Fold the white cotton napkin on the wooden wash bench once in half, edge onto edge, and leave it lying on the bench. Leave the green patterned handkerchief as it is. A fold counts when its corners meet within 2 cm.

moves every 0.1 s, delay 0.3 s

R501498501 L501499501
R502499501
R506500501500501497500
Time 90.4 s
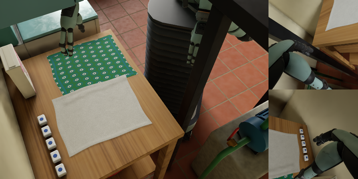C555 R461626379500600500471500404081t513490603i518589604m503590605e426587463 L555658397500600500528500596081t513510603i518411604m503411605e615664433

R512503501501502491500e500503499
R520505501502503485500e500504498
R528506502503505479500e500506497
R535506503504507473500e500507498
R540504503506510468500e501509496
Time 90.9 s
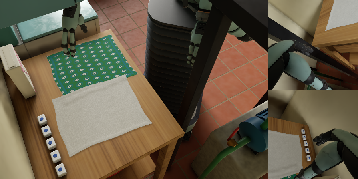C555 R465628379510600501469504405081t513490603i518589604m503590605e426588463 L555658398500600500528500596081t513510603i518411604m503411605e616664433

R545499503509513462500e501510496
R549494503512515456500e501513497
R550488502516519452500e501514497
R547480500522522448500e503515494
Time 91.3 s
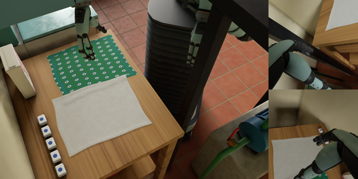C555 R482630380551586505464526411081t513490603i518589604m503590605e427591461 L555658398500600500528500596081t513510603i518411604m503411605e616664433

R541473496528524445500e502516496
R533469490533526443500e503517495
R523468484539528440500e504518495
R511472478545528439500e504519497
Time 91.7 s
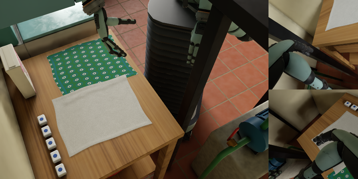C555 R502624381593537500473567431081t513490603i518589604m503590605e427596460 L555658398500600500528500596081t513510603i518411604m503411605e616664433

R499479473549527438500e505520497
R488485465550527437500e506521495
R477492456549530437500
R469502453546533439500
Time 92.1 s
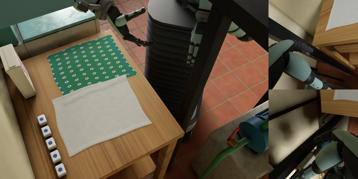C555 R511607371577459451542590490081t513490603i518589604m503590605e429605457 L555658398500600500528500596081t513510603i518411604m503411605e616664433

R466517458545533441500
R469533468545532443500
R476545480544531446500
R484552492543529451500e511517488
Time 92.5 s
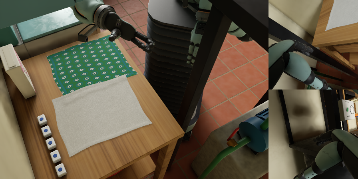C555 R497607350503477403598519499081t513490603i518589604m503590605e433613452 L555658397500600500528500596081t513510603i518411604m503411605e616664433

R493554503541527457500e510512488
R501552511538526463500e510512488
R507546517536523469500
R511539521532520475500
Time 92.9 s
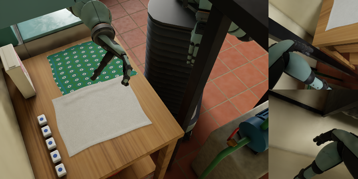C555 R486631343472554421576462447081t513490603i518589604m503590605e438621447 L555658397500600500528500596081t513510603i518411604m503411605e616664433

R512532523528518480500
R512526522525515485500
R511518519520511489500
R510512515515508492500
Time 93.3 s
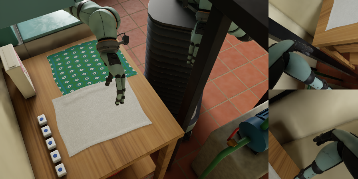C555 R489650350484591463540471413081t513490603i518589604m503590605e441625444 L556658397500600500528500596081t513510603i518411604m503411605e615664433

R507508511511506495500e505504497
R504503507506503498500
hold
R501499501
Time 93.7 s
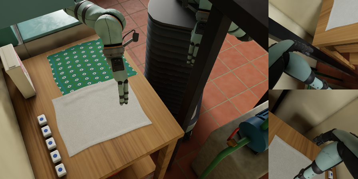C555 R494661360499600497518497402081t513490603i518589604m503590605e444627441 L556658397500600500528500596081t513510603i518411604m503411605e616664433

R501499500500500500500
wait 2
R500498501
R504501499500499500500t500505501i500495501m500494500
R512508495500497500500t500511501i500489501m500489500
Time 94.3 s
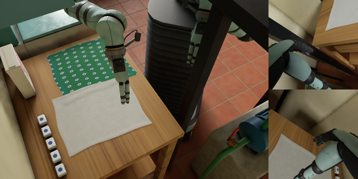C555 R495661361500600500517500401081t513490603i518589604m503590605e445627441 L556658397500600500528500596081t513510603i518411604m503411605e616664433

R519516492500494500500t500511501i500488501m500488500
R524522489499492500500t500512500i500488500m500488500
R526526488499491500500t500511500i500489500m500488500
R524530489499490500500t500512500i500489500m500488500
R520530491499491500500t500513500i500489500m500488500
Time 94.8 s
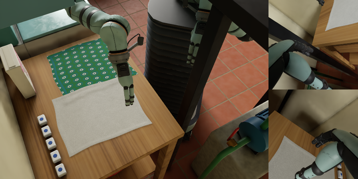C555 R499666359500600501522501402068t513499605i518579606m503580605e448630439 L556658398500600500528500596081t513510603i518411604m503411605e616664433

R515527494500492500500t500503500i500499500m500499500
R510521496500494500500t500507499i500496499m500498499
R506514498t500501500i500496500m500496500
R504508500499499500500t500503500m500495500
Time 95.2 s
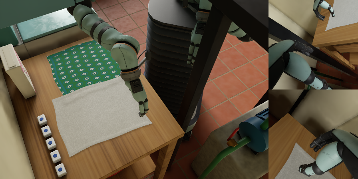C555 R510681354500600500536500407038t513514605i518564606m503564605e457636434 L556658397500600500528500596081t513510603i518411604m503411605e616664433

Ri500499500m500500501
Rt500507499i500496499m500499499
Rt500501500i500499500m500499500
Rt500504499i500496499m500497499
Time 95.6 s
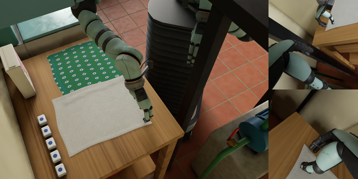C555 R513687353500600500541500409032t513516604i518561606m504561605e459638433 L556658397500600500528500596081t513510603i518411604m503411605e616664433

Rt500498500i500502500m500499500
hold
R501497501
hold
hold
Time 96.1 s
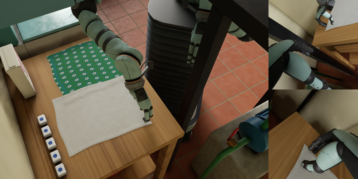C555 R513687353500600499540499409027t513520604i518559605m504560605e459638433 L556658397500600500528500596081t513510603i518411604m503411605e616664433

hold
R500499501
R500501501
R501503500
R501503500
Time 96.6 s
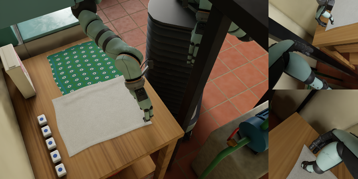C555 R513686353500600499540499409030t513518604i518561605m504560605e459638433 L556658397500600500528500596081t513510603i518411604m503411605e616664433

R501503500
R501503500
R500503500501500501500
R500504501
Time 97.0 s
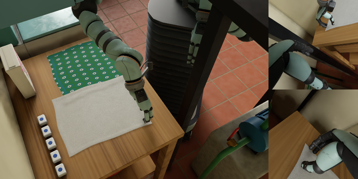C555 R513688353500600499540499409030t513518604i518561605m504560605e460639434 L556658397500600500528500596081t513510603i518411604m503411605e616664433

R501504501500500500500
R501504501
R501503501
R501503501
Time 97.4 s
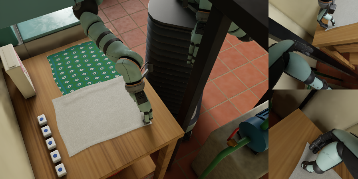C555 R513691353500600500540500409030t513518604i518561605m504560605e461639433 L556658397500600500528500596081t513510603i518411604m503411605e616664433

R500498501t500502500i500499500
R500498501t501507499i500497500m500499500
Rt501510498i500494499m500497499
hold
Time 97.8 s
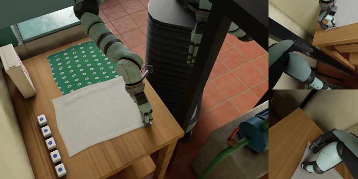C555 R513692353500600500540500409030t513518604i518561605m504560605e461640433 L556658398500600500528500596081t513510603i518411604m503411605e616664433

Rt500506499i500495499m500497500
Rt500504500m500498500
Rt500501500m500498500
R500499501t500503500i500497500m500497500
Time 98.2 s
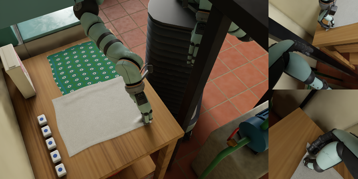C555 R513692353500600500540500409017t514527602i518555604m504558604e461639433 L556658397500600500528500596081t513510603i518411604m503411605e616664433

R500500502t500505499i500496500m500496500
R500500503t499495502i500503502m500501501
R501498500t499498502i500500501m500497501
Rt499498502i500499501m500497501
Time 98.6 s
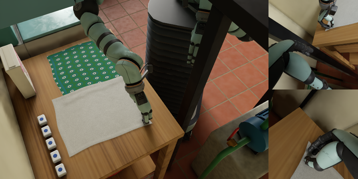C555 R512692353500600500540500409009t514531602i518551604m504554604e461640434 L556658397500600500528500596081t513510603i518411604m503411605e616664433

Rt500502501i500497501
Rt500504500i500496500m500495500
R500499501t500505500i500495500m500495500
Rt500505500i500494500m500495500
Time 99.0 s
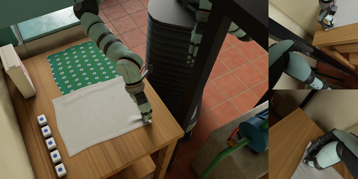C555 R513691353500600500540500409010t513529604i517551605m504552605e461639434 L556658397500600500528500596081t513510603i518411604m503411605e616664433

R499494504t500504500i500495500m500495500
R497487509500501500500t500505500i500494500m500495500
R495481514t500505500i500494499m500494500
R492477518501501500500t500505500i500494499m500494500
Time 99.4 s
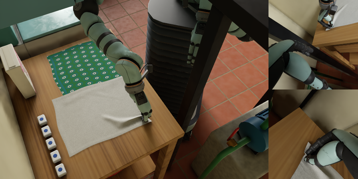C555 R512691353500600500540500409000t513533605i518545606m504546606e460639434 L556658397500600500528500596081t513510603i518411604m503411605e616664433

R489475523501502500500t500506499i500497499m500498499
R487474528501502501500t500503499m500500499
R485478533501502501500i500499500
R483484536501502500500t501506498i499496499m500499499
